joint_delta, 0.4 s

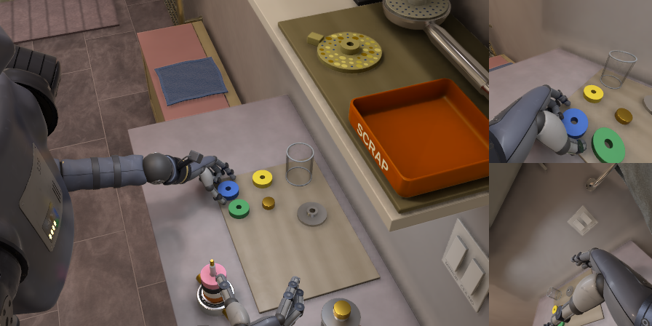R joints -9 28 -5 133 64 -43 60, 428 -85 348, 9 99 -14, 99 -11 -12, 96, tips 15 -12 123, 21 106 124, 4 106 125, -13 107 122, -28 104 102. L joints -26 12 14 101 -11 -31 90, 401 415 24, 59 -22 -78, -35 -94 0, 48, tips 15 -4 124, 15 -90 126, 6 -44 74, -10 -40 66, -21 -39 59. Torso joints 904. Camera 379 -590 1140, 5 70 -72, 100 -9 -2

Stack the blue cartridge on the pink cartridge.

L498499501501500500500469t500485500i501514500m500500499r500500500l500500499
